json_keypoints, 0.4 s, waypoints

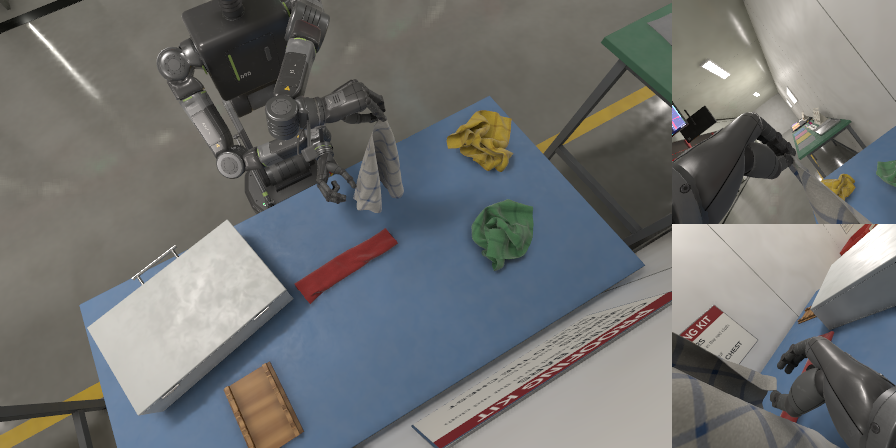R 584 60 1020, 91 41 -10, 41 -91 1, 34, tips 15 22 124, 24 71 125, 6 72 125, -10 40 66, -21 39 59. L 589 153 1312, 14 70 -70, -14 -68 -72, 0, tips 15 -42 124, 24 -49 125, 6 -46 125, -10 -43 56, -22 -42 51. Base. Camera 1054 -152 2019, -36 12 -92, 46 88 -6
{"right": {"points": [475.1, 10.3, 1031.6, 572.7, 84.2, 1019.5, 595.1, 34.9, 1019.8], "thumb": [14.9, 22.2, 124.0], "index": [23.5, 70.9, 125.1], "middle": [6.2, 71.8, 124.9], "ring": [-9.5, 40.4, 66.3], "little": [-20.9, 39.2, 59.4]}, "left": {"points": [571.8, 68.5, 1395.5, 587.4, 146.1, 1304.8, 590.2, 159.8, 1319.1], "thumb": [15.3, -42.1, 124.0], "index": [24.1, -48.9, 125.3], "middle": [6.1, -46.1, 124.6], "ring": [-10.0, -43.1, 55.9], "little": [-21.8, -41.7, 50.6]}, "base": [0.0, 0.0, 0.000]}

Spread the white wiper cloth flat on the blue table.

{"right": {"points": [501.9, 22.5, 1027.9, 599.6, 96.4, 1016.9, 621.9, 47.2, 1016.8], "thumb": [15.0, 22.0, 123.9], "index": [23.6, 70.7, 125.1], "middle": [6.1, 71.1, 124.8], "ring": [-9.6, 40.4, 66.5], "little": [-21.5, 39.2, 59.0]}, "left": {"points": [571.7, 68.8, 1395.7, 587.3, 146.4, 1304.9, 590.0, 160.0, 1319.2], "thumb": [18.4, -69.6, 110.5], "index": [18.5, -33.2, 118.1], "middle": [4.4, -34.2, 117.2], "ring": [-10.2, -43.3, 55.8], "little": [-21.4, -41.7, 50.5]}, "base": [-0.1, 0.0, 0.000]}
